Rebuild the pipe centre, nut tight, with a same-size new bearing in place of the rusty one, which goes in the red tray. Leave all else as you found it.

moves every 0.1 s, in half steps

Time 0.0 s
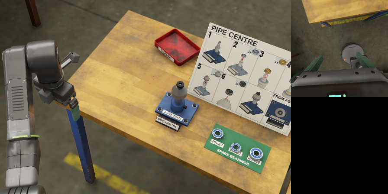C554 R438740413500600500584500446110e434709325

R500498497
R500494497
R500486497e500486500
R500472497e502470499
R500458497e500460500
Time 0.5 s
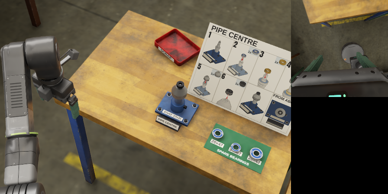C554 R438736413500600500584500446110e434706325

R502450499e500460503
R502448499e500460503
R500450497e500458500
R500456497e500456500
R500456497e500458500
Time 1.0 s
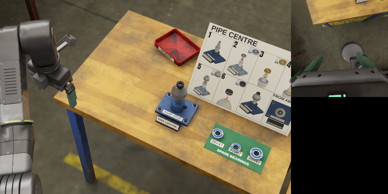C554 R438723414500600500584500446110e434694325

R500456497e500458500
R502456496e502456499
R502456496e500458500
R500456497e500458500
R500456497e500458500
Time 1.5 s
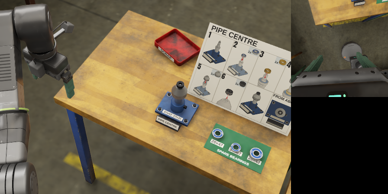C554 R438712413500600500584500446110e434682325

R502460499e500458500
R502468499e500458497
R500482497e502470496
R500492497
hold
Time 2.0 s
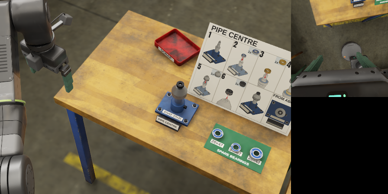C554 R438705414500600500584500446110e434674325

hold
hold
hold
B505501500
B515502500
B528504500
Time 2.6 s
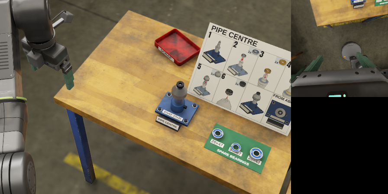C554 R439705417500600501584500446110e435674327

B539505500
B548506500
B555507500
B561509499
B564509499
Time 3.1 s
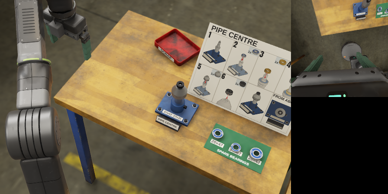C554 R449705445500600500584500446110e443674353

B564509500
B562508500
B558508500
B552507500
B544506500
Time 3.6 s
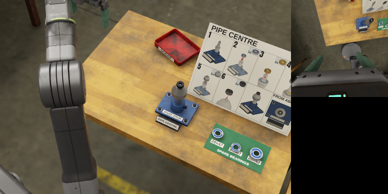C554 R459705476500600500584500446110e454674385

B535505500
B524503500
B512501500
hold
hold
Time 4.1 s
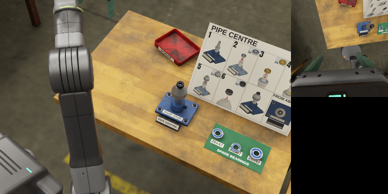C554 R461705484500600500584500446110e457674395

hold
hold
hold
hold
R502500496500502500460
R515510493500516500460
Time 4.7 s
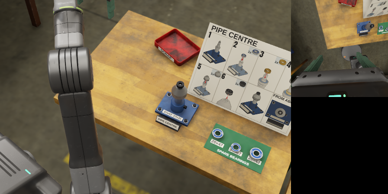C554 R462705484500600500584500446110e457674395

R532520489500530500460
R556536483500536500460
R574550480500538500470
R583556478500538500500
R583558478500538500500
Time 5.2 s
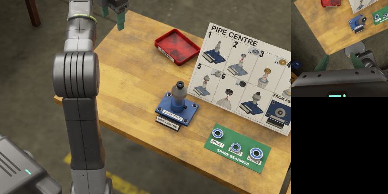C554 R477717480500600500562500422070e462672390

R582558477500536500500
R582558477502536499500
R583558478502538499500
R583558478500538500500
R583558478499536498500
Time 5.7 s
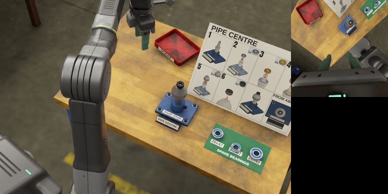C554 R500733475499600500531500405054e468671388

R582558477499536498500
R582558477500536500500
R582560477502536499500
R579564479500538497500
R572566480499538498500
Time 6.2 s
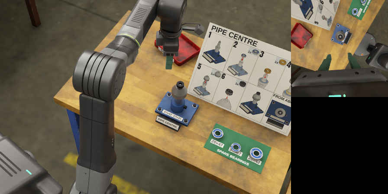C554 R522750469500600500496500400054e475673392

R553564485500536500500
R534558491502534499500
R516536495502522499500
R502518496
hold
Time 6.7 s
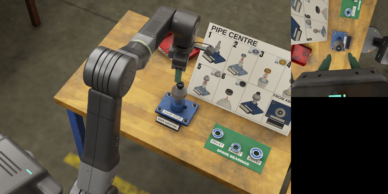C554 R531763467499600500472500404054e480675396

hold
hold
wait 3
R499496496
hold
R497498497
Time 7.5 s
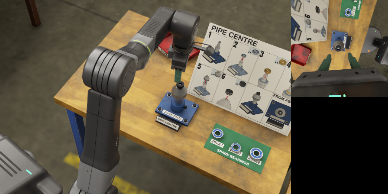C554 R531763467500600500473500404054e479675395

hold
hold
R504518499500500500488
R510538500
R510556500
R507564499
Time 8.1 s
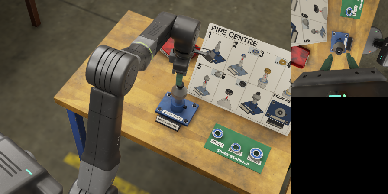C554 R532769467500600500473500404046e481677398

R502552499
R499530498
R497512497
hold
hold
R499498498500500500460
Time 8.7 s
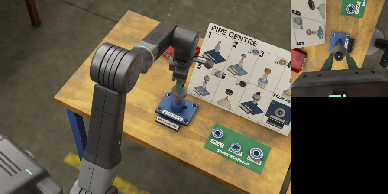C554 R533779467500600500473500404042e483678401

R499498498499500498460
R499498498500500500460
R499498498500500500462
R499498496
hold
R499498496500500500500
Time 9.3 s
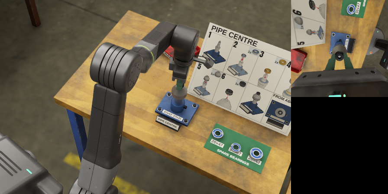C554 R533779467500600500473500404026e483678401

hold
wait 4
R499498496500478500500
R500498497500452500500
R500498497500422500500
R500498497500400500500
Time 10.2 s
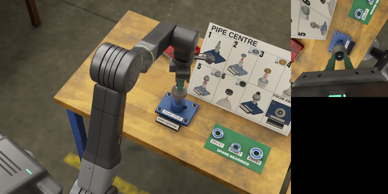C554 R533779467500600500496500400026e483678401

R500498497500390500500
R500498497500390500500
R500498497500390500500
R500498497500390500500
R500498497500390500500
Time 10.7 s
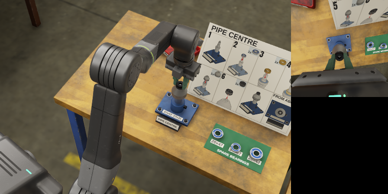C554 R533779467500600500589500454026e483678401

R500498497500390500500
R500498497500390500500
R500498497500390500500
R500498497500392500500
R500498497500392500500
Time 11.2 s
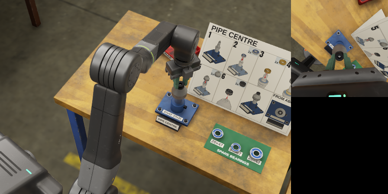C554 R533778467500600500585500552026e483678401

R499498496500390500500
R499498496499390498500
R499498496499390498500
R499498496500390500500
R499498496500390500500
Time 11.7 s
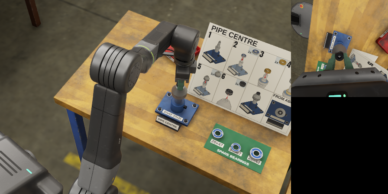C554 R533778467500600500499500600026e483678401

R499498496499390498500
R499498496499390498500
R499498496500398500510
R499498496500436500509
R499498496499476498500
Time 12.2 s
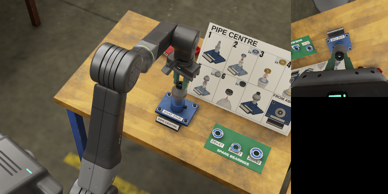C554 R533778467500600500421500562036e483678401

hold
hold
hold
hold
hold
R499500498500546500500
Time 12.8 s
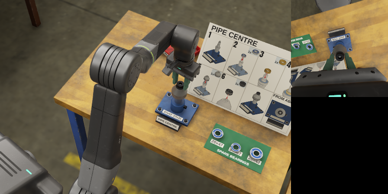C554 R533778467500600500423500564035e483678401

R499502498500590500500
R499502498500606500500
R499500498502608499500
R499500498502608499500
R499498498500608500500
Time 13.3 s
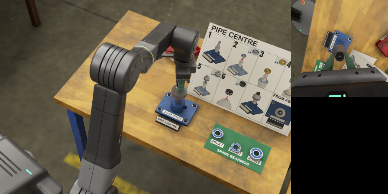C554 R533779467500600500502500600035e483678401

R499498498500608500500
R500500497500608500500
R499498496500606500500
R499498498500606500500
R499498498500608500500
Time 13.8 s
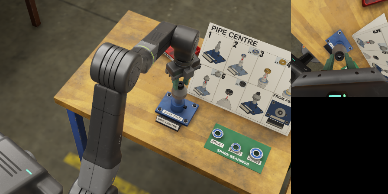C554 R533779467500600500586500552035e483678401

R499500498500608500500
R499498498500608500500
R499498498502608499500
R499498498502606499500
R497498497500606500500
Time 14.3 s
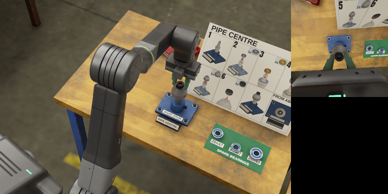C554 R533779467500600500584500446035e483678401

R499498498500608500500
R499500498500608500500
R499500498500608500500
R500498497500608500500
R500498497502606499500
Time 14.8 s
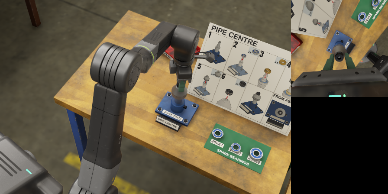C554 R533779467500600499498499400035e483678402

R499498498502606499500
R499498498500608500500
R499498498500608500500
R499498498502608499500
R497498497502600499500
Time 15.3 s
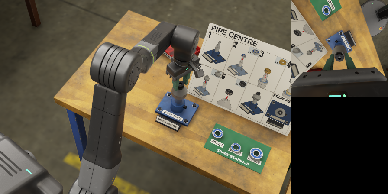C554 R533779467500600500414500448035e483678401

R499498498500562500500
R499500498500522500500
hold
R499498498500500500465
hold
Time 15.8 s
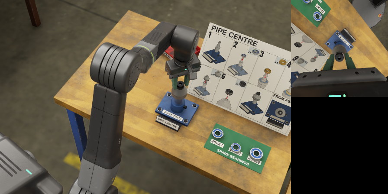C554 R533779467500600499406500465035e483678401

hold
hold
hold
hold
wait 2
R500498497500454500500
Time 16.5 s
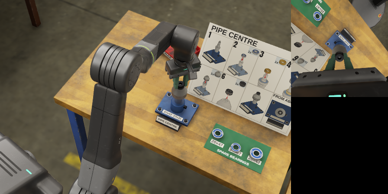C554 R533779467500600499408500461026e483678402

R500498497500410500500
R500498497500394500500
R497498497500392500500
R497498497500392500500
R497498497500392500500
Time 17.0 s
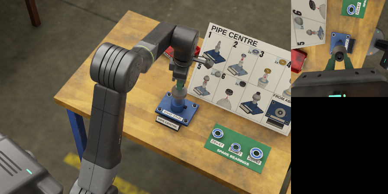C554 R533779467501600500483500401026e483678401

R499498496500392500500
R499498496498394501500
R499498496498394501500
R499498496498392501500
R499498496498392501500
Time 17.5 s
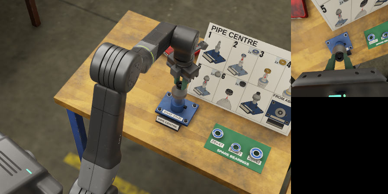C554 R533779467500600500575500433026e483678401

R499498496498392501500
R499498496497392500500
R499498496499392498500
R499498496499392498500
R499498496497394500500
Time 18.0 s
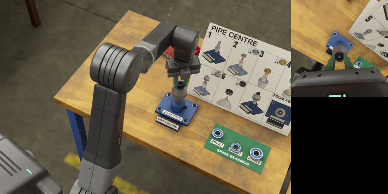C554 R533779467500600501598500519026e483678401

R499498496499394498500
R499498496499392498500
R499498496499392498500
R499498496499392498500
R501498494499392498500
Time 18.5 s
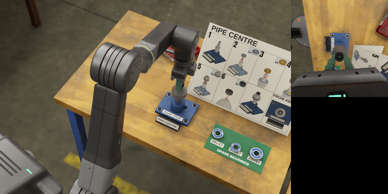C554 R533779467500600500536500593026e483678401

R500498497499392498500
R500498497500392500500
R500498497500392500500
R500498497502394499500
R500498497502400499510
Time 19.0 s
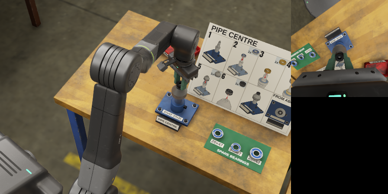C554 R533779467500600500433500574026e483678401

R500498497500438500509
R500498497500478500500
hold
hold
hold
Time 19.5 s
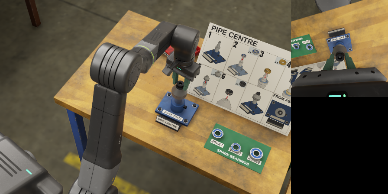C554 R533779467500600500420500560035e483678401

R499498498500508500500
R499498498500544500500
R499498498502586499500
R499500498502604499500
R497498497500606500500
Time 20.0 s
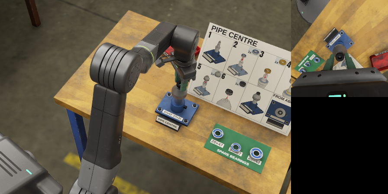C554 R533779467500600500471500596035e483678401

R499498498500608500500
R499498498500608500500
R499500498500608500500
R499500498500608500500
R499498498500606500500
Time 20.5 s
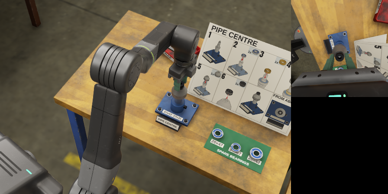C554 R533779467500600500559500581035e483678401

R499498498500606500500
R500498497500608500500
R500498497500608500500
R499498498500608500500
R499498498502608499500
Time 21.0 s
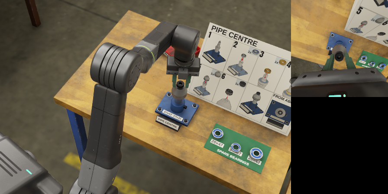C554 R533779467500600500599500483035e483678401

R497498497502606499500
R497498497500606500500
R499500498500608500500
R499500498500608500500
R499498498500608500500
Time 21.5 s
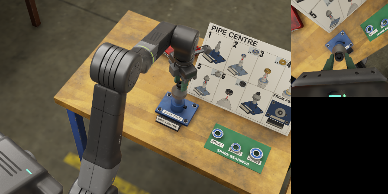C554 R533779467500600500538500407035e483678401

R499498498500608500500
R499498498500608500500
R499498498500606500500
R500498497502606499500
R500498497502608499500
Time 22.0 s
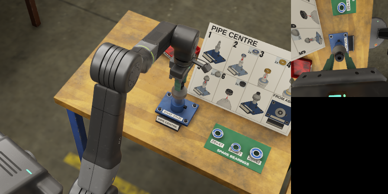C554 R533779467500600499450500413035e483678401

R499498498500608500500
R499500498500600500500
R499500498502562499500
R499498498502522499500
hold
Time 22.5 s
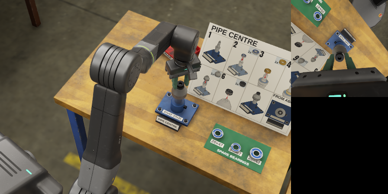C554 R533779467500600500406500465035e483678401

R499498498500500500465
hold
hold
hold
hold
hold
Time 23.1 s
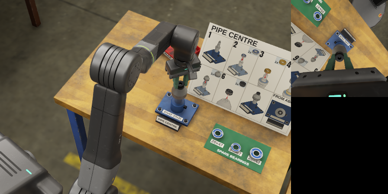C554 R533779467500600500406500465026e483678401

hold
hold
R499498498500454500500
R499498498500410500500
R499498498500394500500
R497498497500392500500
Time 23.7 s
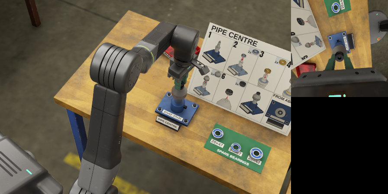C554 R533779467500600500445500416026e483678401

R497498497500392500500
R497498497498392501500
R497498497498392501500
R499498496500394500500
R499498496500394500500
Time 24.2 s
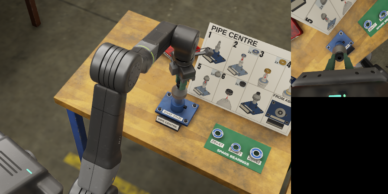C554 R533779467500600500533500406026e483678401

R499498496497392500500
R499498496499392498500
R499498496500392500500
R499498496499392498500
R499498496499392498500
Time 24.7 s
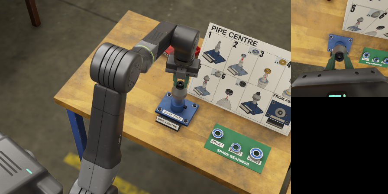C554 R533778467500600500599500488026e483678401

R499498496499392498500
R499498496499392498500
R501498494499394498500
R501498494499394498500
R501498494499392498500
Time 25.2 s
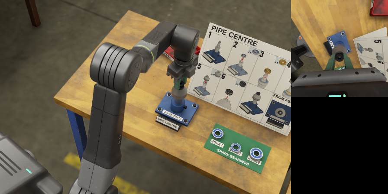C554 R533778467500600500570500571026e483678401

R501498494499392498500
R501498494500392500500
R502498496500392500500
R502498496500392500500
R502498496500392500500
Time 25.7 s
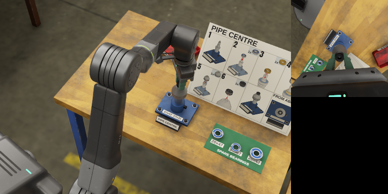C554 R533778467500600500467500594026e483678401

R500498497502392499500
R500498497500400500510
R500498497500438500509
hold
hold
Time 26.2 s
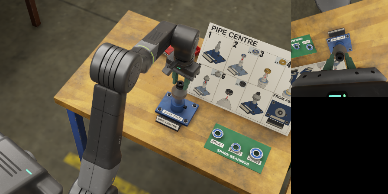C554 R533778467500600500420500561035e483678401

R499500498500508500500
R499500498500544500500
R499498498502584499500
R499498498502604499500
R499498498500608500500
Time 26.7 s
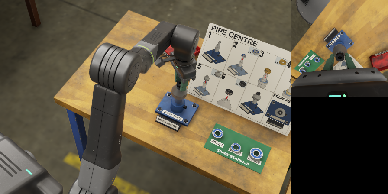C554 R533778467500600500462500592035e483678401

R499498498500608500500
R500498497500608500500
R500498497500608500500
R499500498500606500500
R499500498500606500500
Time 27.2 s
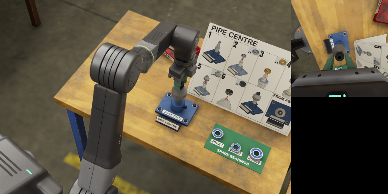C554 R533778467500600500566500575035e483678401

R499498498500608500500
R499498498500608500500
R499498498500608500500
R499498498500608500500
R499498498502606499500
